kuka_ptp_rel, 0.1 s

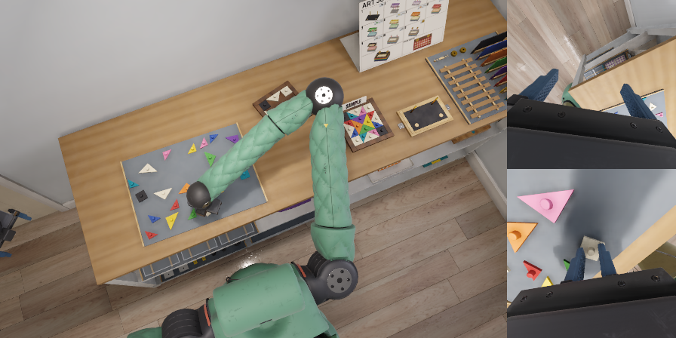R joints 115 21 -109 133 -78 68 -35, 464 54 825, 0 0 -100, -64 -77 0, 24. L joints 132 87 -106 109 -79 114 -108, 558 631 1044, 0 0 -100, 74 -67 0, 110. Torso joints 461. Camera 102 7 2222, 30 -12 -95, -38 -92 -1

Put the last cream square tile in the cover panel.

R: PTP_REL {A1 -0.03, A2 0.00, A3 -0.03, A4 -0.06, A5 0.08, A6 0.06, A7 -0.10}
R: GRIP(0.0)
